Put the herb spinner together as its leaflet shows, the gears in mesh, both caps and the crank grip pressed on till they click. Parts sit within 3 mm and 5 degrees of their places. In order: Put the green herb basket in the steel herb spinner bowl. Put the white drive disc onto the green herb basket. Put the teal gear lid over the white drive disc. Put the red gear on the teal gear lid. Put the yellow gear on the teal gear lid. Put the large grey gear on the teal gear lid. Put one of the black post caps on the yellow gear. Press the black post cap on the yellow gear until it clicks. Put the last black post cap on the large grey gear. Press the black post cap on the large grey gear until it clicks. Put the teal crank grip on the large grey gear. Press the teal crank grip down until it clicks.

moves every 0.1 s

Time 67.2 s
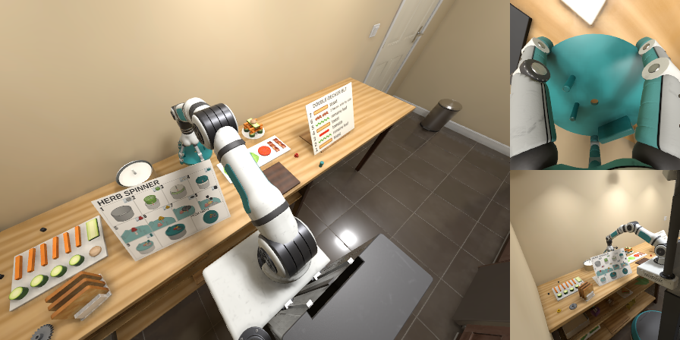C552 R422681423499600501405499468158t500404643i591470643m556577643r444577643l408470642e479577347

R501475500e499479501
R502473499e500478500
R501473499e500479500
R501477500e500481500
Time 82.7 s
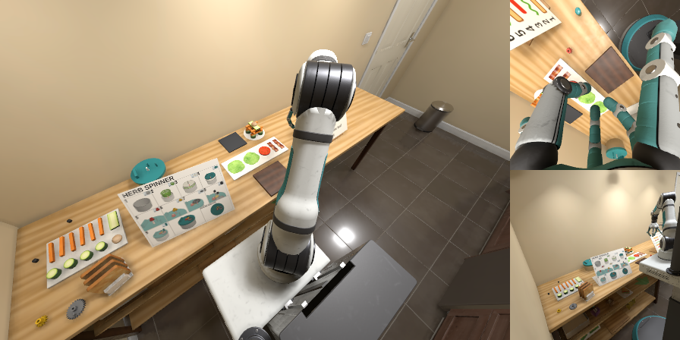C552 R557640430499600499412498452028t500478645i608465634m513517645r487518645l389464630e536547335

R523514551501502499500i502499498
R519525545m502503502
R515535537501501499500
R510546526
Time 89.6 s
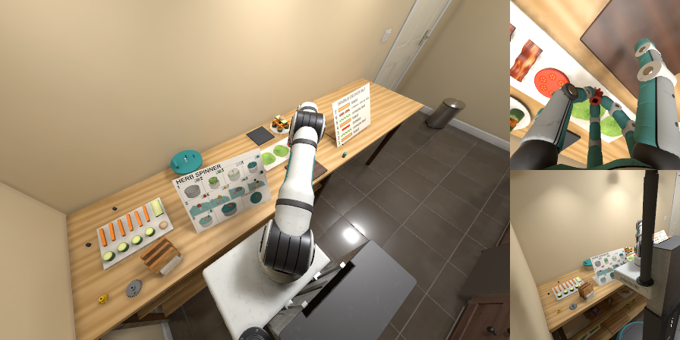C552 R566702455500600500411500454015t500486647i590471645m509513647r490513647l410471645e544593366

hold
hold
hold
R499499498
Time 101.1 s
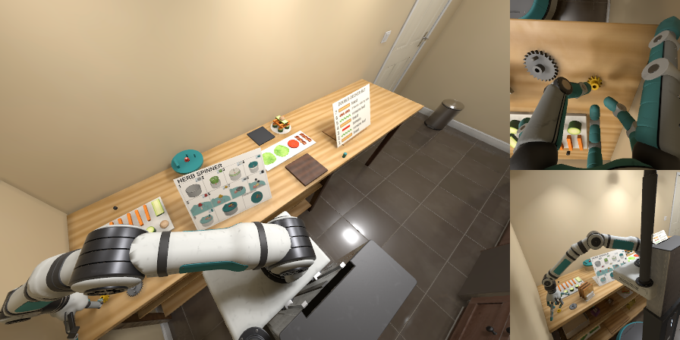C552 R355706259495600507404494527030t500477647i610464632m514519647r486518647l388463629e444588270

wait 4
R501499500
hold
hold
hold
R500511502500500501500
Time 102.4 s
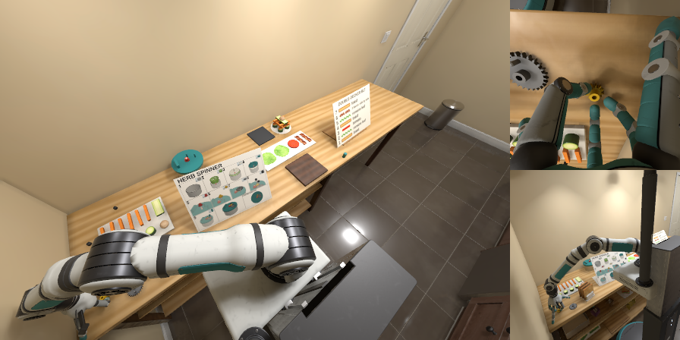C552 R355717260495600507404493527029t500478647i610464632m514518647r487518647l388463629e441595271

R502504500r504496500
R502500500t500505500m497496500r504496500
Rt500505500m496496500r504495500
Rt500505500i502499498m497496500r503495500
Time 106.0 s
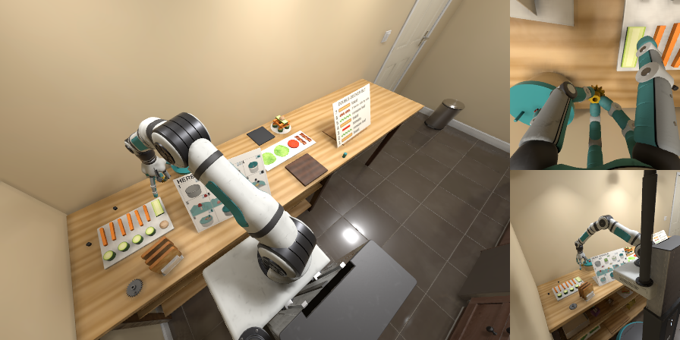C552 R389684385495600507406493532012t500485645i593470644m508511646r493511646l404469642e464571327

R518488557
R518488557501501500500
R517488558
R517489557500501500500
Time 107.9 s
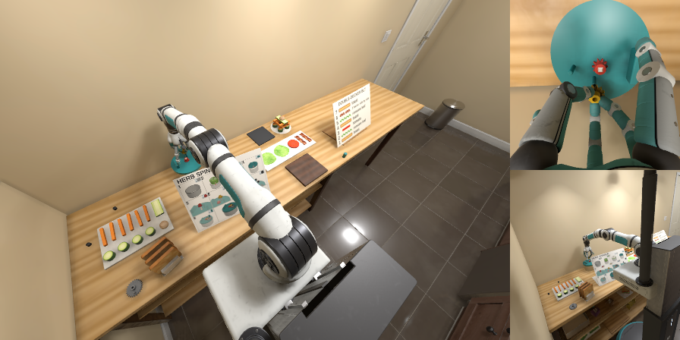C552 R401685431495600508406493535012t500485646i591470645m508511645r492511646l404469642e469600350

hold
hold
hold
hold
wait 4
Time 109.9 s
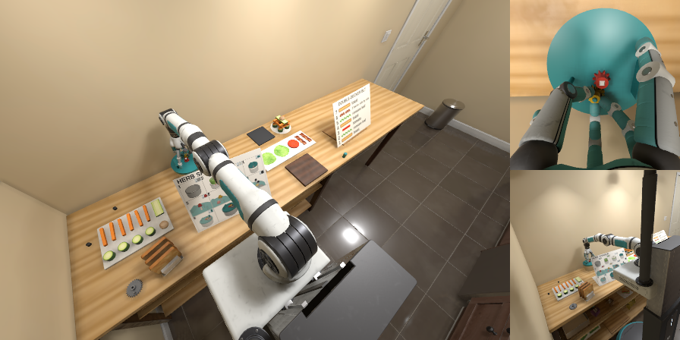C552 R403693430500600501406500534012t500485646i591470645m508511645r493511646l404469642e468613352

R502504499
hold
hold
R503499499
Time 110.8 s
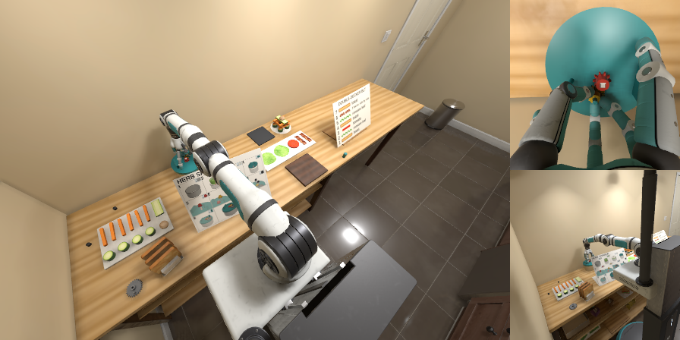C552 R403694430500600501406500534013t500485646i591470645m508512646r492511646l404469642e468614352

Rt500499500m500501500r500501500
Rm500501500r499501500
Rt500499500m500501500
Rt500499500m501501500r499501500
Rt500497500m502503500r498503500
hold
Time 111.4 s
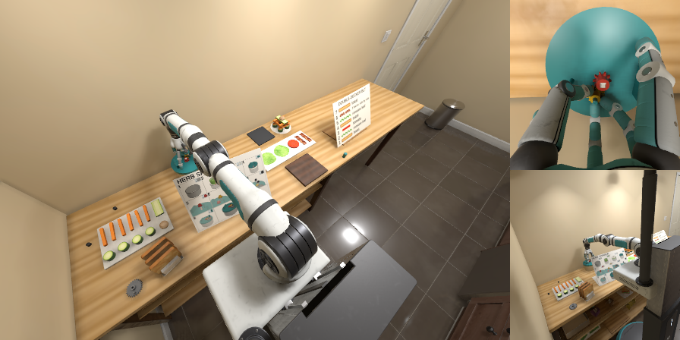C552 R403694430500600501406500534018t500482646i591470645m510514646r491513646l404469642e468614352

R502498498t500500499m501502500r499501500
R502494498t500497500i504499498m502503500r497504500l497499498
R501488498t500496500i512496493m503504500r497504500l491497494
R500481494500501500500t500496501i516495489m503503501r497504501l487496491
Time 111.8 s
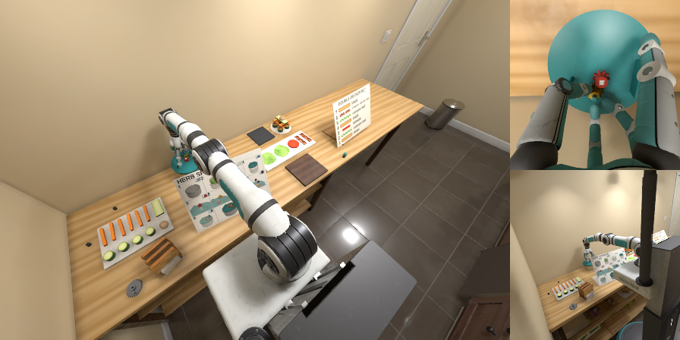C552 R403691429500600501406500534027t500478646i599468640m512517645r488517646l398467639e468612351

R497474488500503500500i513496490m502502501l489497491
R492470477500506500500i507498494m501501501l492498493
R487472466500509500500i506498495r499501500l493498494
R481476456500513500500l493498494
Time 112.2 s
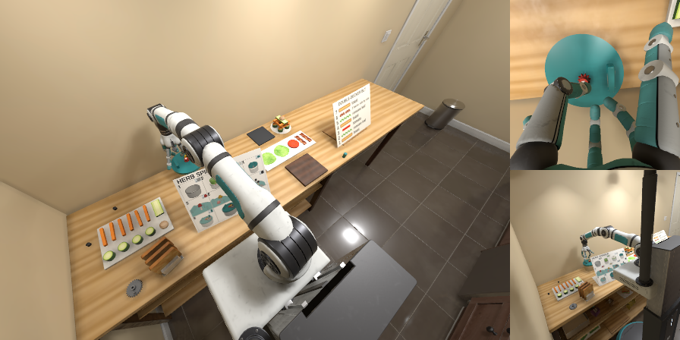C552 R398679417500600502411499545030t500477647i607465635m513518646r487519647l390465632e467594346

R479481449499515500500l496499496
R479485445499515500500i504499496l498499498
R480488444500515500500i503499497
R482490443500516500500i503499497
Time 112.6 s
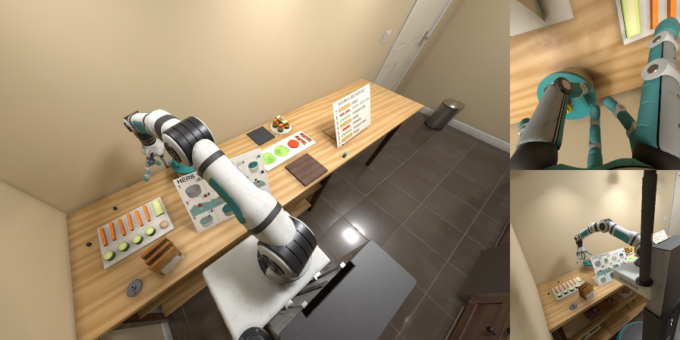C552 R388673393501600502424499565030t500477647i609464632m513518647r486519646l387463629e464578334

R484491442499516501500
R487494440499515501500i504499496
R490496440499515500500
R491497440499515500500
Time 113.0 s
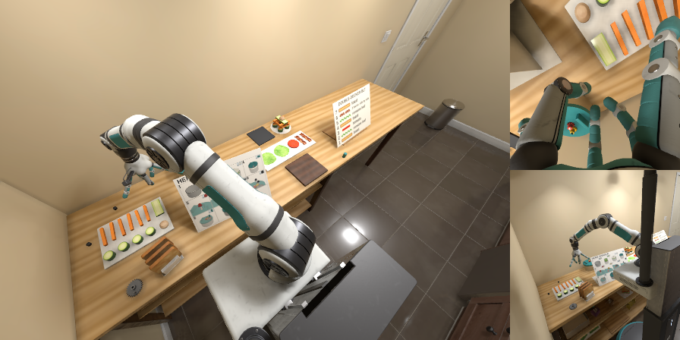C552 R382671367501600501441499581030t500477647i610464631m513518647r486519646l387463629e463567321

R492498440499516500500
R493499439499516501500
R493501439499515501500
R494503439499515500500
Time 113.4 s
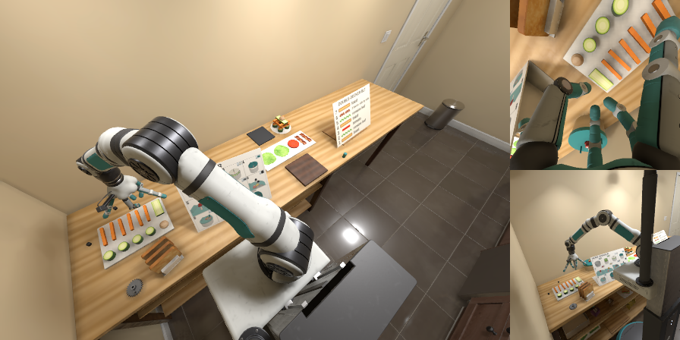C552 R378672340500600501463499593030t500477647i610464631m513518647r486519646l387463629e463561309

R495505440500516500500
R497509440500516500500
R498514441499516501500
R500518443499516501500
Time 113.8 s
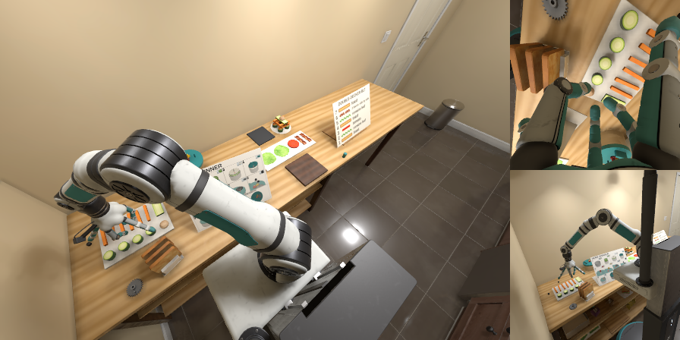C552 R377677313500600501487499599030t500477647i610464631m513518647r486519646l387463629e461559298

R502522444499516500500
R503526445499516500500
R505530447500516501500
R507533450500516501500
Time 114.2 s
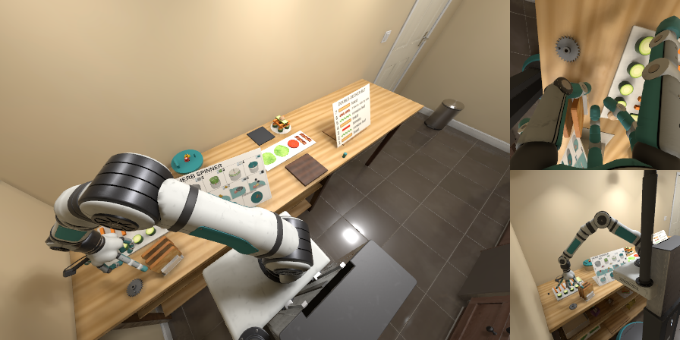C552 R378690289500600501512499599030t500477647i610464631m513518647r486519646l387463629e458561288

R508534452499516501500
R507532458499514500500
R506527465500511500500
R505519475500508501500
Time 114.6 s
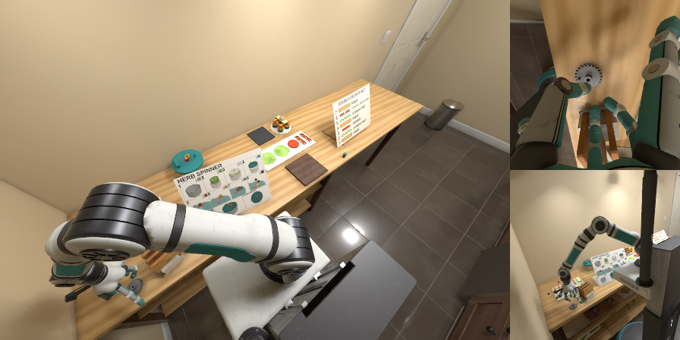C552 R381704272500600501531499595030t500477647i610464631m513518647r486519646l387463629e453568279

R504511484499505501500
R503505493
hold
hold
hold
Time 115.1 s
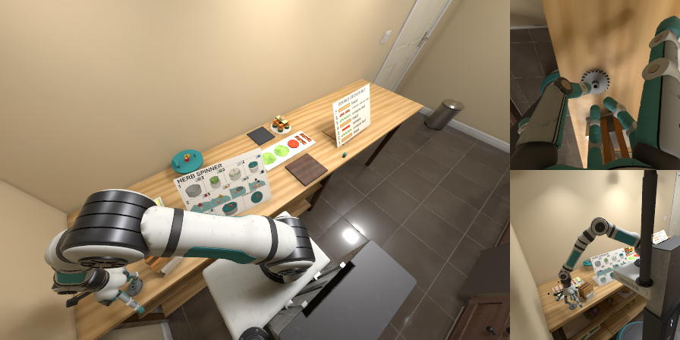C552 R381706269500600500534500594030t500477647i610464631m513518647r486519646l387463629e452570277

hold
hold
hold
R501499501
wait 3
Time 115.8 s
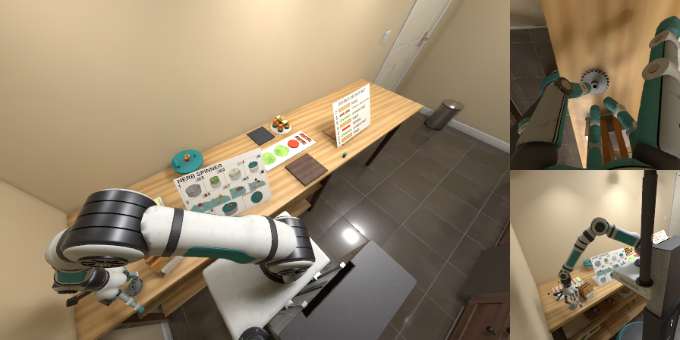C552 R381706270500600500534500594030t500477647i610464631m513518647r486519646l387463629e452570277

R501504500500491500500
R501511501500482500500
R501516501500482500500
R502518501500487501500
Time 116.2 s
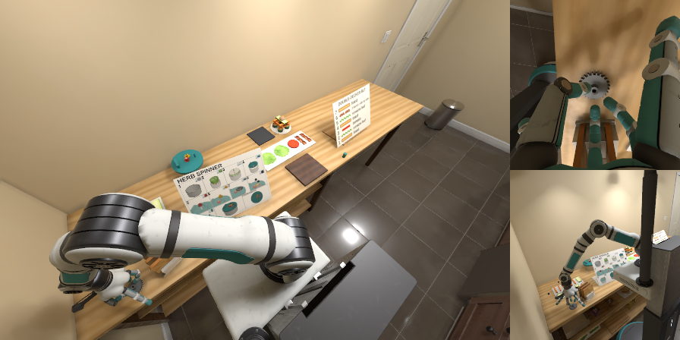C552 R381712270500600500512500599030t500477647i610464631m513518647r486519646l387463629e450573277

R502516500500494501500
R502514500t500502500i502499498m499499500r501499500
R501509500t500505500m497496500r503496500
R501504500t500505500
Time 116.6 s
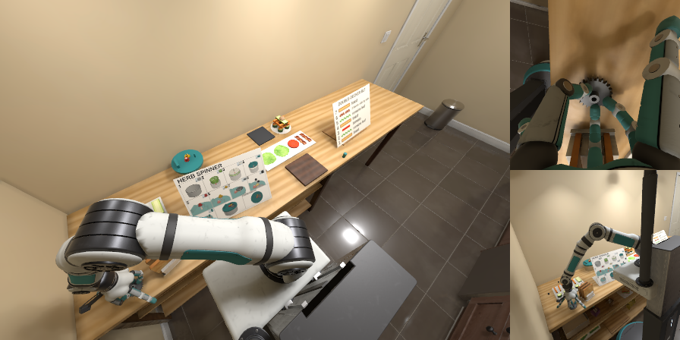C552 R381717270500600500509500600025t500480647i611464631m512516647r488517647l387463629e448577277

Rt500505500m497496500r503496500
Rt500505500m497496500r503496500
Rt500505500m497496500r503496500
Rt500499500m497496500r503496500
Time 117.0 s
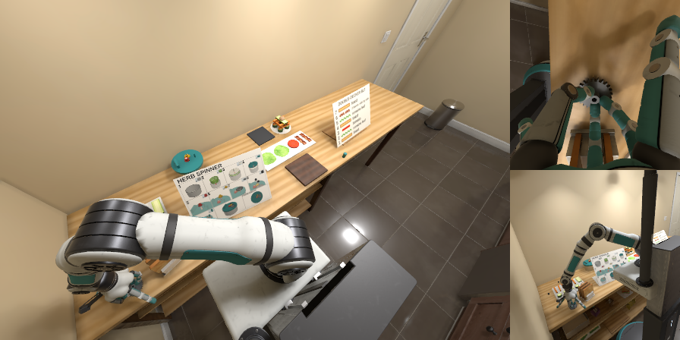C552 R381717270499600500509500600015t500485647i611464631m509512647r491513647l387463629e447577277

Rt500498500m497496500r500499500
Rt500503499m499499499r501498499
Rt500509497i500500499m498498498r502497498l502501502
Rt500512494i497501503m497496496r505495496l505502505
Rt500510495i494502505m496494496r505494496l507502506
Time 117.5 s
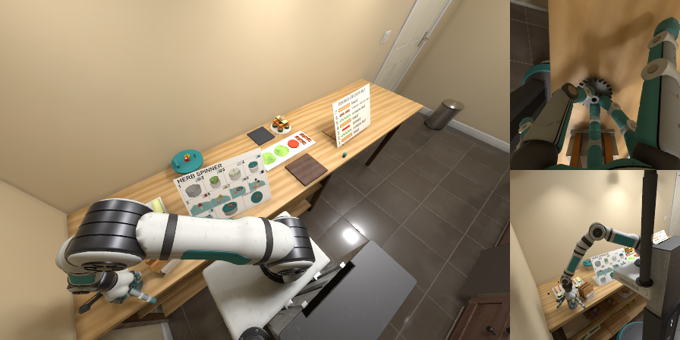C552 R381717270499600500509500600013t500486647i609465633m508511647r491512647l389464631e447577277

Ri494502505l507502506
Ri494502504l506502505
R502496500i495502504l506502505
R501490501500499500500
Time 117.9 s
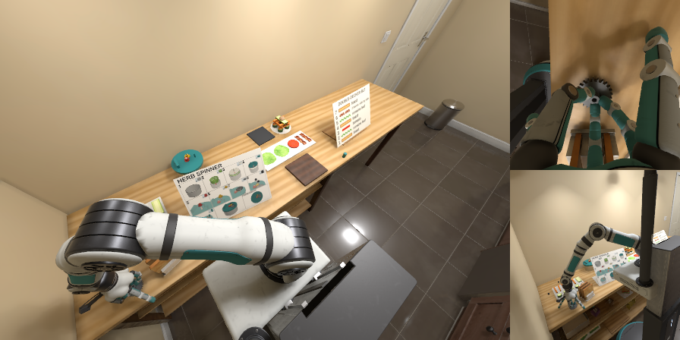C552 R381717270500600500509500600012t500486646i602467638m508511646r492512646l396466637e448576277

R499479505500498500500i495501503r504493496l504501503
R498469509500497500500i499500501
R496460517500495500500
R493456525500492500500i499501501
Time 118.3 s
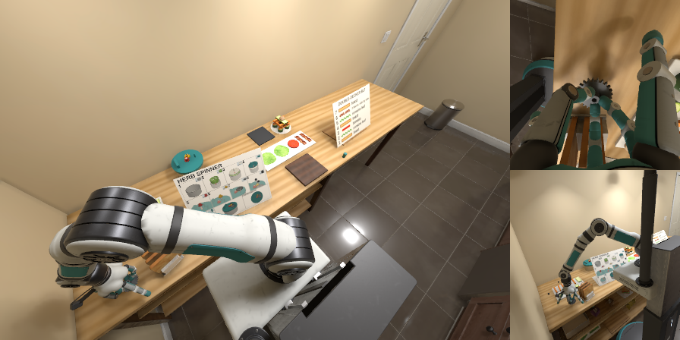C552 R380705275499600500504500600012t500486646i599468640m508511646r491512646l400467640e452569280

R490453531500490500500i499501501
R488452536500488500500i500500499
R488453538500487500500
R488454539501487500500
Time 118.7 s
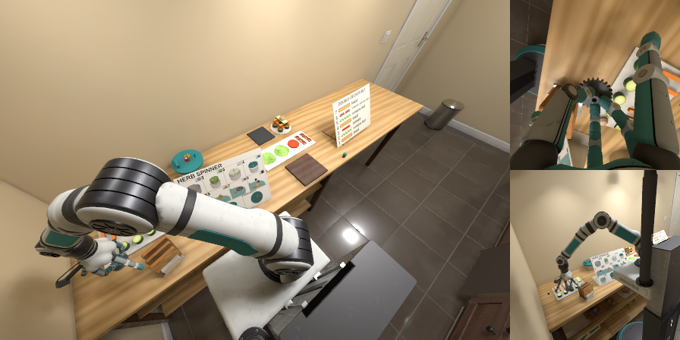C552 R374684290499600499486501599012t500486646i597469642m508511646r491512646l400467640e458561287

R490456542501487499500
R493458544500486499500
R496464548500486500500
R500468551501486500500
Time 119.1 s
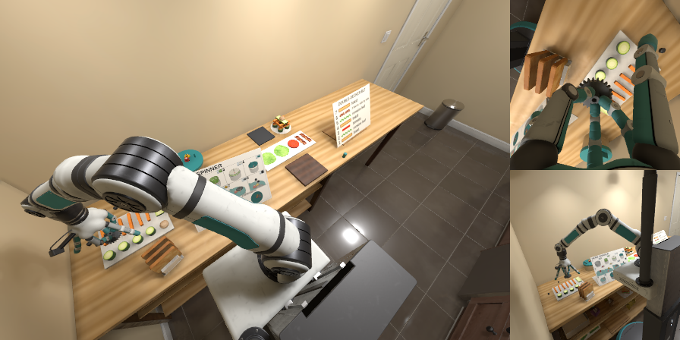C552 R370666309500600499465501594012t500486646i595469643m508511646r491512646l400467640e461558295

R506475554501485500500
R510483556500485500500
R515491558500486500500
R518497558501486500500
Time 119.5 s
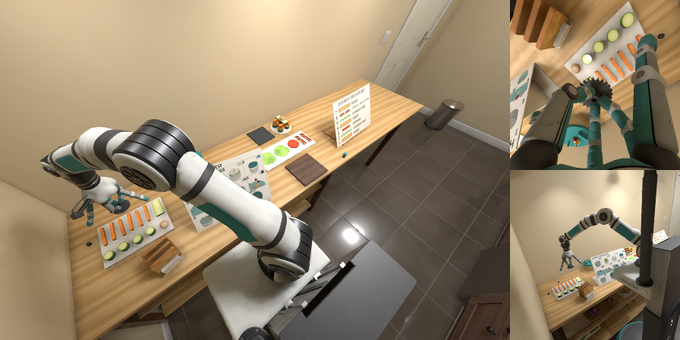C552 R373659334500600499445500584012t500486646i595469643m508511646r491512646l400467640e464558305

R521502557501486500500
R523506556500487500500
R524508556500487500500
R525509556501487500500
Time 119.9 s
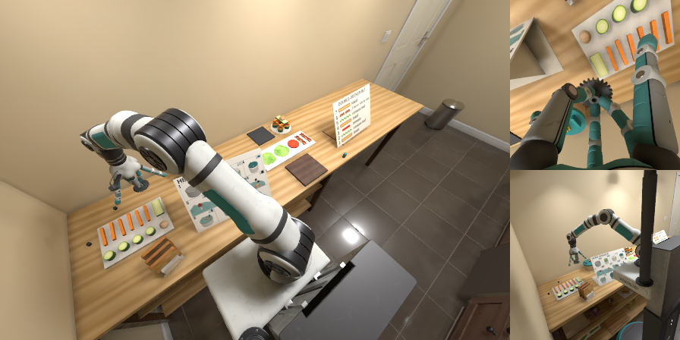C552 R382661360500600499429501570012t500486646i595469643m508511646r491512646l400467640e466560316

R525510556501487500500
R525509555501487500500
R525509555501488500500
R525509556501488500500
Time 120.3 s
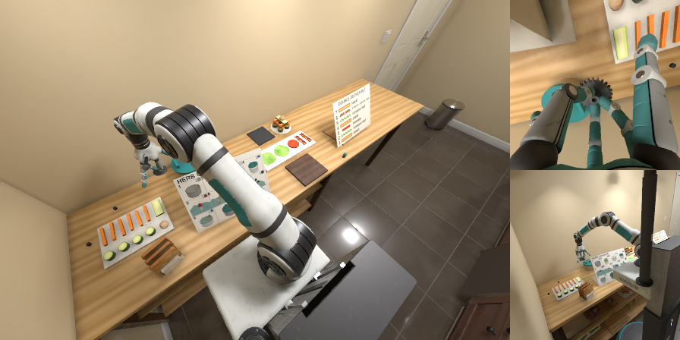C552 R392666385500600499416500555012t500486646i595469643m508511646r491512646l400467640e468566328

R525510556500487500500
R524510556500487500500
R524510555501487501500
R525510554501488501500
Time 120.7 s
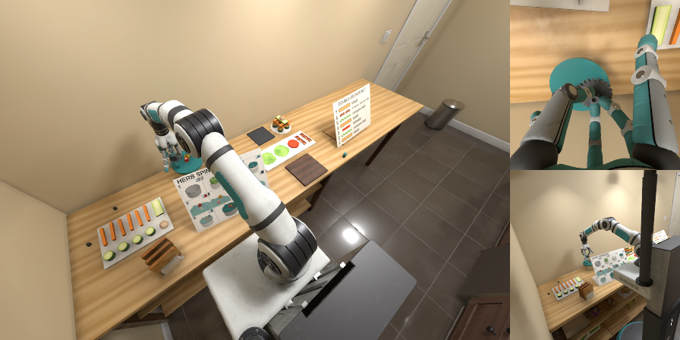C552 R402671410500600499407500537012t500486646i595469643m508511646r491512646l400467640e471577340

R523512551501489500500
R520516545501490500500
R515519533501492500500
R511519521501495500500
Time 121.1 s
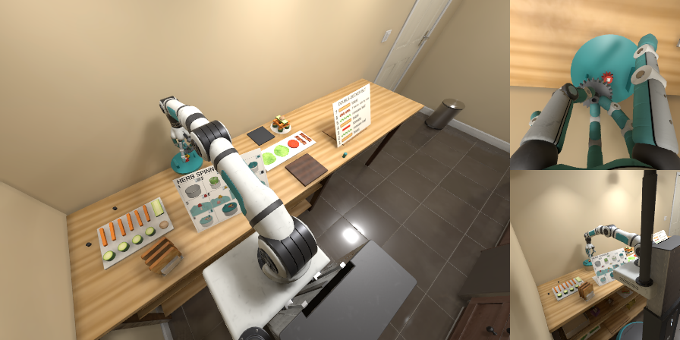C552 R410678429500600499402500522012t500486646i595469643m508511646r491512646l400467640e472595351

R506517510
R503513503
R501507500500500500500
R501503499
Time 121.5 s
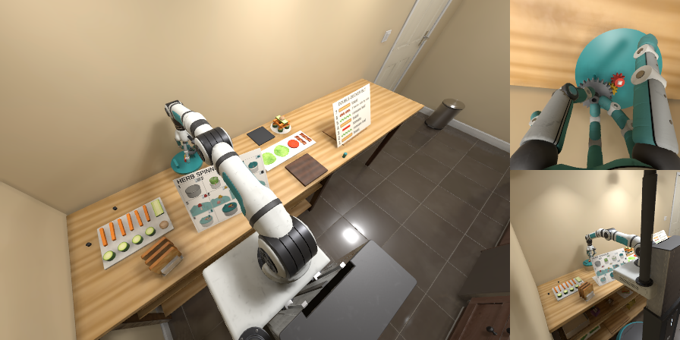C552 R411684433500600499402500520012t500486646i595469643m508511646r491512646l400467640e472602353

hold
hold
hold
R502499499
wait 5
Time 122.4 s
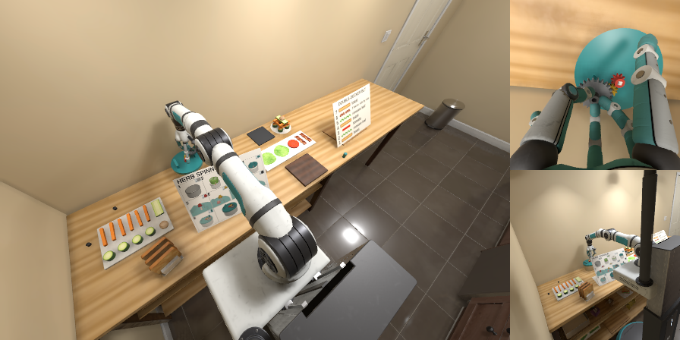C552 R411685432500600499402500520012t500486646i595469643m508511646r491512646l400467640e472602353

R508500493501501501500
R513501488502503501500
R510499491
R504501496
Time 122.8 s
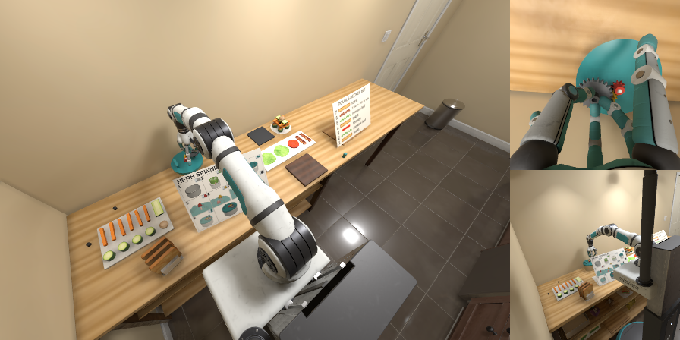C552 R414685430499600501403499523012t500486646i595469643m508511646r491512646l400467640e474591351

R501505500
R501507500
R502507499
R502507499500500500500
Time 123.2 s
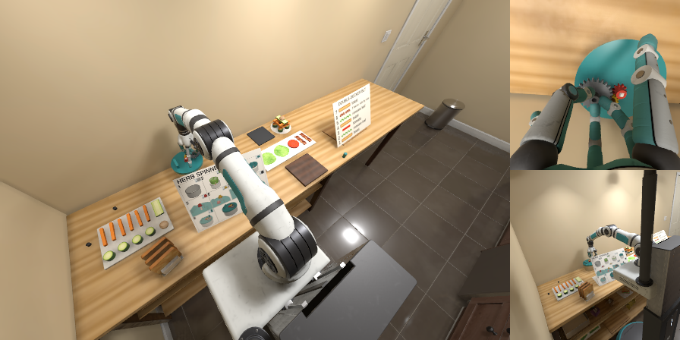C552 R415689429499600501403499523012t500486646i595469643m508511646r491512646l400467640e474593351

R502508499
R501509500
R501507500
R502505499
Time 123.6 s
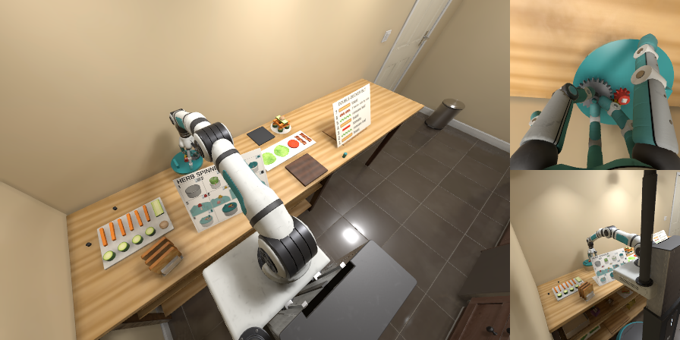C552 R415693429500600501403500523012t500486646i595469643m508511646r491512646l400467640e473596352

R502503499
hold
R501500500
hold
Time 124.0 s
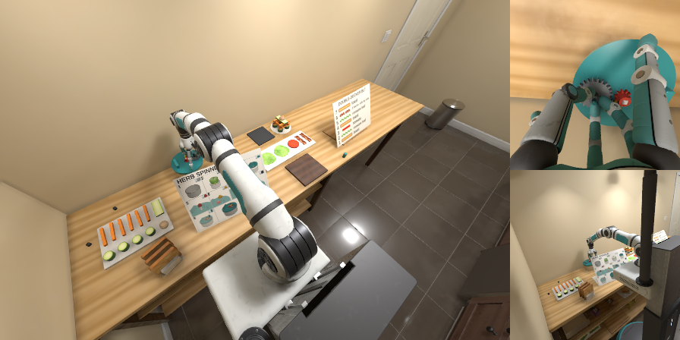C552 R415694429500600501403499523012t500486646i595469643m508511646r491512646l400467640e473596352

hold
Rt500506497i504499498m497496498r503494497
Rt500502499i501500499m499499499r501498499
Rt500499500i499500500m500501500r500501500
Rr500501500
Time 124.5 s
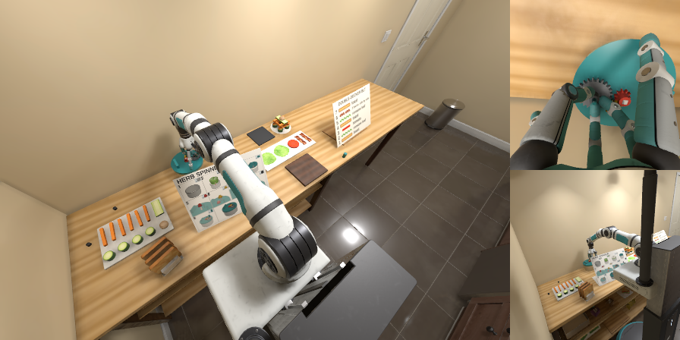C552 R414694430500600501403499523014t500485647i595469643m508512647r491513647l400467640e473596352

Rt500499500i497501502m501501500r499501500
Rt500499500i499500501
Rt500496500i501500500m502503500r498503500l498499498
R502497499t500497500i504499498m502502500r499502500l497499498
R502481499t500494500i507498496m504505500r496504500l496499497
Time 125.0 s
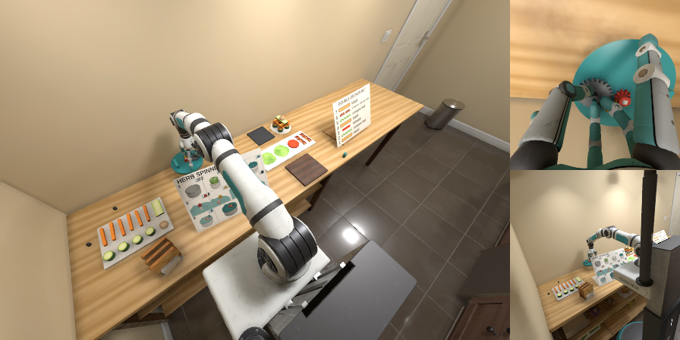C552 R415694429500600501403500523019t500482646i596469643m510514646r490515647l401467640e473596352

R501464500t500495500i507498495r497503500l492498494
R501456499t500497500i511496492r498502500l492498494
R502460499i508497494l495498496
R502475500i508497493l496499497
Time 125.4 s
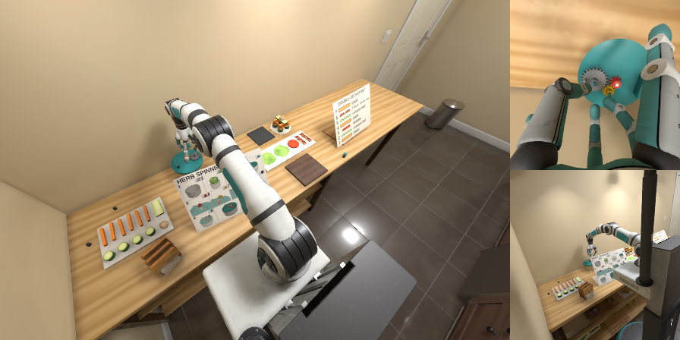C552 R414677429499600501403499523028t500478646i606465635m513518646r487517647l394466635e475587350

R502491500i506498494l496499496
Rl496499496
Ri503499498
R501499499i505499496l494498495
